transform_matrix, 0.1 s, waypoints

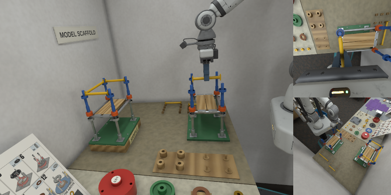R 421 124 1101, 0 0 -100, 26 -96 0, 11. Base. Camera 262 864 1317, 50 -79 -35, -86 -49 -14
matrix: 0.964 0.265 -0.005 0.421 0.265 -0.964 -0.001 0.124 -0.005 -0.001 -1.000 1.101; gripper: 0.011
base: 0.000 0.000 0.000

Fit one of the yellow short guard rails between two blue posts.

matrix: 0.964 0.265 0.002 0.421 0.265 -0.964 -0.003 0.124 0.001 0.004 -1.000 1.081; gripper: 0.000
base: 0.001 0.000 0.000
